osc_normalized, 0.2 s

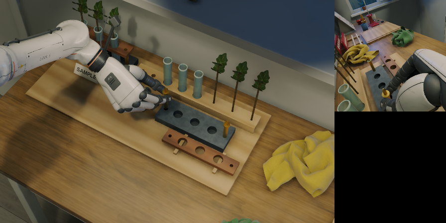R 638 -372 103, 43 -62 -66, -84 -54 -4, 0, tips 22 52 176, 23 79 178, 9 64 89, -14 60 80, -31 60 72. Camera -172 -603 1194, 56 15 -81, 26 -97 0

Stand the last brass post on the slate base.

[-0.001, -0.005, -0.023, 0.007, 0.003, 0.000, 1.00, 0.000, 0.000, 0.000, 0.000, 0.000, 0.000, 0.000, 0.000, 0.000, 0.000, 0.000, 0.000, 0.000, 0.000, 0.000]
